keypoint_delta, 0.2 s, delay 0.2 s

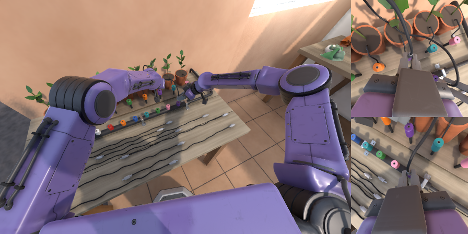R 27 554 530, -59 77 25, 39 0 92, 12. L -101 523 594, 4 76 64, 100 0 -6, 12. Base. Camera 656, 0 82 57, 100 0 0

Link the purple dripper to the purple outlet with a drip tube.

R500503500504501510495501488 L499505500489499500513499498 B500500500
